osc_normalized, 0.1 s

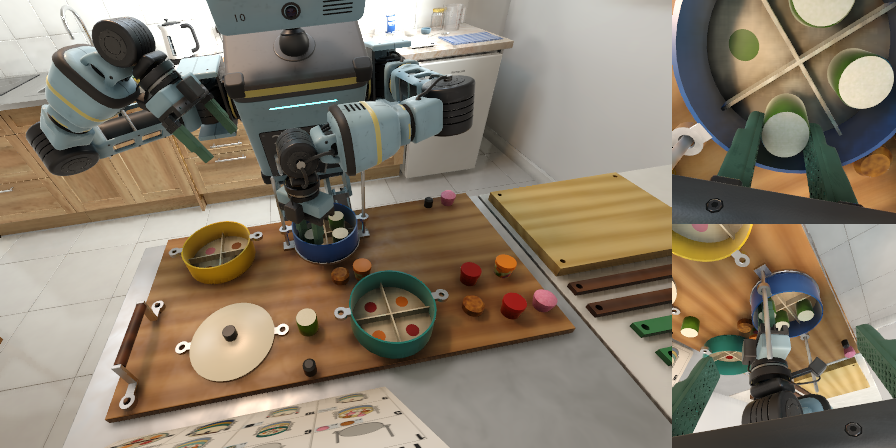R 354 -184 1137, 16 49 -86, -95 31 0, 110. L 454 -35 929, 0 0 -100, 71 71 0, 32. Base. Camera 973 -30 1410, -75 8 -66, 16 98 -7

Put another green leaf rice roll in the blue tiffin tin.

[0.000, 0.000, 0.000, 0.000, 0.000, 0.000, -1.00, -0.002, 0.000, -0.013, 0.000, 0.000, 0.000, 0.43, 0.000, 0.000, 0.000]
